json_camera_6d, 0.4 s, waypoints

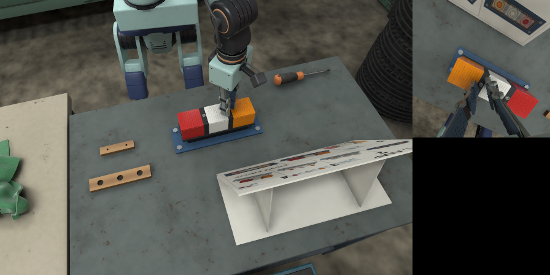R 60 -85 745, 3 51 86, -53 74 -41, 20. Camera 720, -4 -50 -86
{"arm": {"position": [0.060, -0.085, 0.745], "rotation": [0.848, 0.441, -0.293, -0.528, 0.741, -0.415], "gripper": 0.020}}

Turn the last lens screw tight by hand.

{"arm": {"position": [0.072, -0.110, 0.725], "rotation": [0.850, 0.438, -0.291, -0.525, 0.743, -0.416], "gripper": 0.022}}
